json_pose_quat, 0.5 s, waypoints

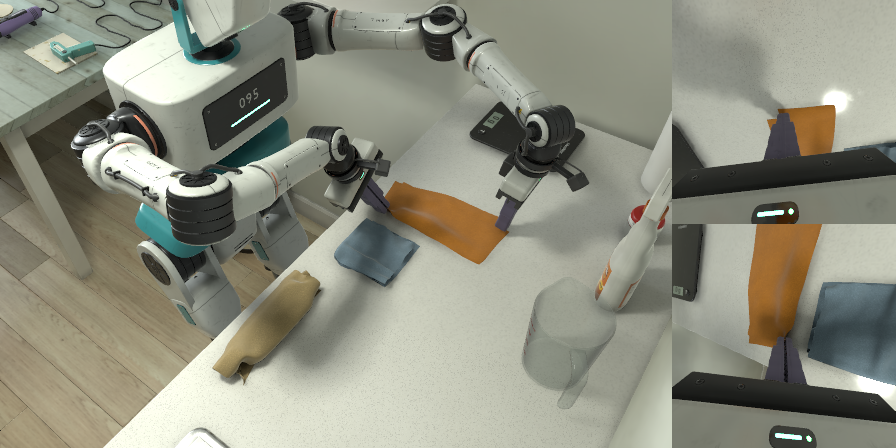R 356 131 930, 13 47 -87, 11 -88 -46, 2. L 579 233 939, -14 0 -99, 4 -100 -1, 0. Base. Camera 864 -595 1837, -44 51 -74, 77 64 -3
{"right": {"position": [0.356, 0.131, 0.930], "rotation": [0.239, -0.967, -0.040, -0.077], "gripper": 0.002}, "left": {"position": [0.579, 0.233, 0.939], "rotation": [0.003, -0.997, -0.020, 0.070], "gripper": 0.000}, "base": [0.000, 0.000, 0.000]}

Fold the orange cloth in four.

{"right": {"position": [0.356, 0.131, 0.929], "rotation": [0.238, -0.967, -0.039, -0.076], "gripper": 0.000}, "left": {"position": [0.578, 0.231, 0.931], "rotation": [0.003, -0.997, -0.021, 0.069]}}
